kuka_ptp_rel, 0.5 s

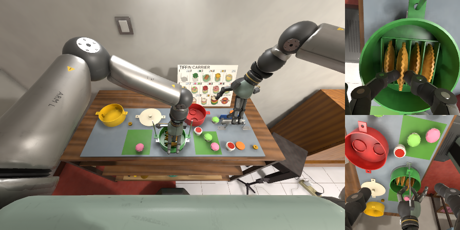R joints 113 58 -106 106 -74 29 -54, 506 -245 282, -4 38 -92, -97 -25 -6, 96, tips 0 -57 145, 23 100 131, 0 56 146, -23 102 129. L joints 102 0 -120 100 -64 7 9, 443 -4 95, 1 11 -99, 100 1 1, 5, tips 0 11 145, 23 -95 136, 0 -12 147, -23 -89 139. Torso joints 796. Base. Head 0 52. Camera 131 -2 695, 61 0 -79, 0 -100 0

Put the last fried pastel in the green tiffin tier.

R: GRIP(96.7)
L: PTP_REL {A1 -1.10, A2 -0.40, A3 -0.73, A4 -0.89, A5 0.55, A6 -0.77, A7 -0.35}
L: GRIP(0.0)
